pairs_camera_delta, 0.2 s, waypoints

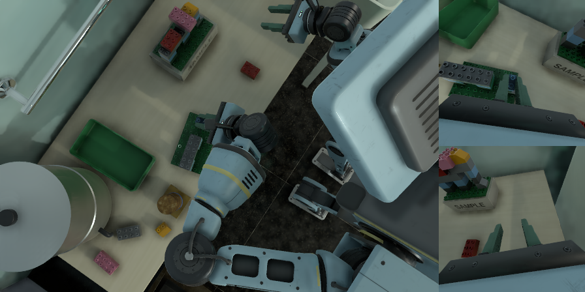R 138 -351 968, -74 -27 62, 40 -91 8, 41. L -47 -66 953, -65 -18 73, 34 -94 8, 14. Base. Camera 1014, -1 -9 -100

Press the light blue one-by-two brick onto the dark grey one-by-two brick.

R: position x=-1 y=+0 z=+1 rotation rx=+0.0 ry=+0.1 rz=+0.0 | L: position x=+0 y=+2 z=+10 rotation rx=-0.4 ry=+1.1 rz=-0.1 grip=-14 | base forward=+0 left=+0 turn_left=+0.0
